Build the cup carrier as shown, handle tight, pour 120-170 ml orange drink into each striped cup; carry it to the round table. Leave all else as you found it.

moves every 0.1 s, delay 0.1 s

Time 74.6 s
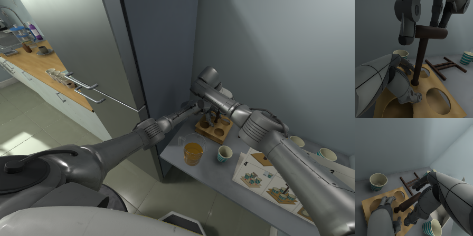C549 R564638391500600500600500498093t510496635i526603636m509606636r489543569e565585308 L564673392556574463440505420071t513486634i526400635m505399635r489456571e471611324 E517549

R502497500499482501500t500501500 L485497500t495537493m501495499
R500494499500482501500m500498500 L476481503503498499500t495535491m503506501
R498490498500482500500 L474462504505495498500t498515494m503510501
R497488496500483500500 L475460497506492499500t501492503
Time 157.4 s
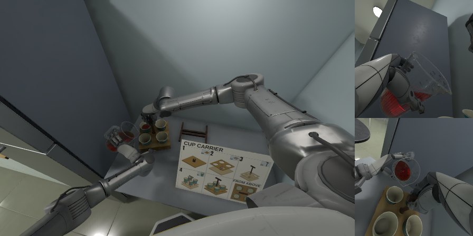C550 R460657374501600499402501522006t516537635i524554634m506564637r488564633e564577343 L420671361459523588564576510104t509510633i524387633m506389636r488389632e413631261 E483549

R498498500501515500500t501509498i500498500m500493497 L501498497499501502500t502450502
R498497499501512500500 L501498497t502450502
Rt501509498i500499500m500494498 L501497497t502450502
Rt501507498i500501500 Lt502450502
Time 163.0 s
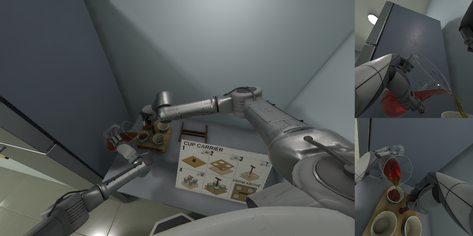C550 R459657375500600500411500545006t516537635i525555634m506563636r488563632e565585340 L419669361458522588559581508104t509510633i525387633m506389636r489389631e412632258 E483549

Rt501509498r501497499 L499498499t502450502
Rt501508498i500499500m500495498 L500498499t502450502
Rt500506498i500501500 Lt502450502
Rt500505499 Lt502450502
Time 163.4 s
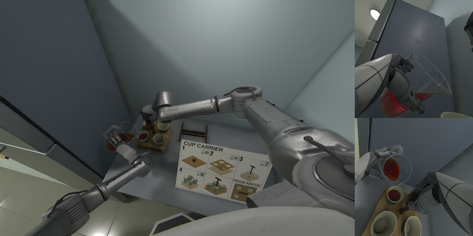C550 R459657375500600500411500545005t516537635i524554634m507563637r489564632e565585340 L419670360459523588561578508104t509510633i525387633m506389636r489389631e412632258 E483549

Rt500504499m499496498 Lt502450502
Rr500497499 Lt502450502
Lt502450502
Lt502450502
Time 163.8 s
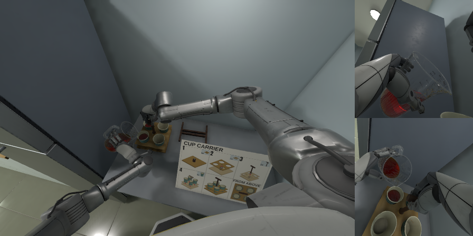C550 R459657375500600500411500545007t516536635i524555634m507563637r489564632e565585340 L419670360459523588561579508104t509510633i525387633m506389636r489389631e412632258 E483549

Rt501506498 Lt502450502
Rm500495498 Lt502450502
Rt501507498 Lt502450502
Rt501508498i500499500 Lt502450502
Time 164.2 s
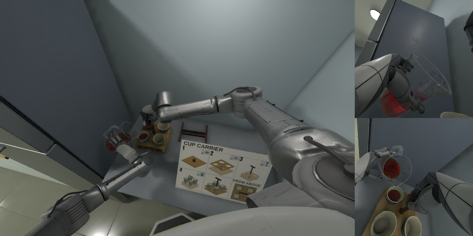C550 R459657375500600500411500545006t516537634i524555634m507563636r489564632e565585340 L419670360459523588561579508104t509510633i525387633m506389636r489389631e412632258 E483549

Rt501511497i500497499m499494497r500496498 Lt502450502
Rt501511497 Lt502450502
Rt501510497 Lt502450502
Rt501510498i500499500 Lt502450502
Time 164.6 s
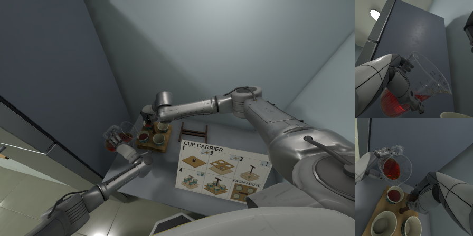C550 R459657375500600500411500545005t516537634i524554634m506563636r489563632e565585340 L419670360459523588561579508104t509510633i525387633m506389636r489389631e412632258 E483549

Lt502450502
Lt502450502
Rt501509498i500499500m500494498r500497499 Lt502450502
Rt501506498i500501500m500495498 Lt502450502
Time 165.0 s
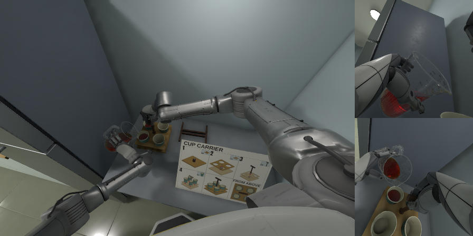C550 R459657375500600500411500545005t516537635i524554634m506563636r489563632e565585340 L419670360459523588561579508104t509510633i525387633m506389636r489389631e412632258 E483549

Rt500505498r500498499 Lt502450502
Rt501504499i500501500 Lt502450502
Lt502450502
Rt501507498i500499500 Lt502450502
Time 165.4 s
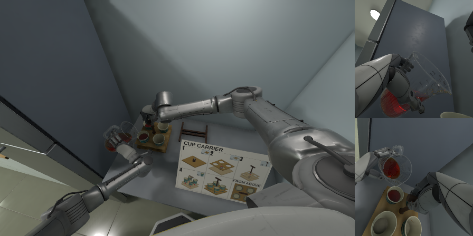C550 R459657375500600500411500545006t516537634i524555634m507563636r488564632e565585340 L419670360459523588561579508104t509510633i525387633m506389636r489389631e412632258 E483549

Rt501508498 Lt502450502
Rt501507498 Lt502450502
Rt501506499 Lt502450502
R501497498500498500500 L500497499t502450502
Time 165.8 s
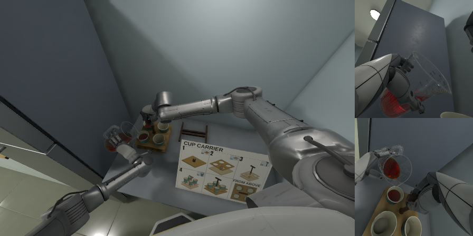C550 R459657375500600500411500545006t516537634i525555635m507563636r488564632e565585340 L419670360459523588561579508104t509510633i525387633m506389636r489389631e412632258 E483549

R502497498500494500500t500505499i500501500 L499497501500501501500t502450502
R502498497500489499500 L499497503500501502500t502450502
R503498497501485499500t500503499 L499497504500501502500t502450502
R504498497500481500500m500496499r500499500 L499497504499502502500t502450502
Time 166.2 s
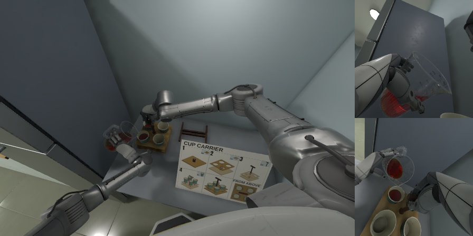C550 R460657374501600500406500534005t516538635i525556635m507562636r488563631e565580342 L418670362459522589561579508104t509510633i525387633m506389636r489389631e412632259 E483549

R505498497500478500500m500497499 L498497504t502450502
R506498499500474499500t500501500i500499500m500499500 L498497505500501502500t502450502e501496509
R507498499500470499500 L499496506500502502500t502450502e501496510
R507498500499466500500 L498496506t502450502e501496508
